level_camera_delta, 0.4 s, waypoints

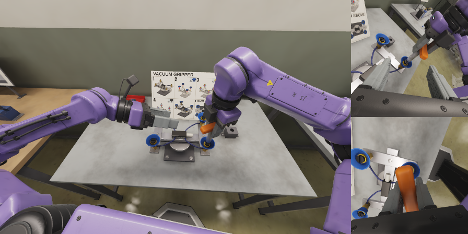R 128 329 240, -1 100 0, 37 1 -93, 28. L -18 285 252, 91 40 13, 32 -44 -84, 74. Base. Head 9 48. Camera 600, 0 74 67, 100 0 0

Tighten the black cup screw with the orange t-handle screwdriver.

R500489500500531501472 L500500500 B500500500
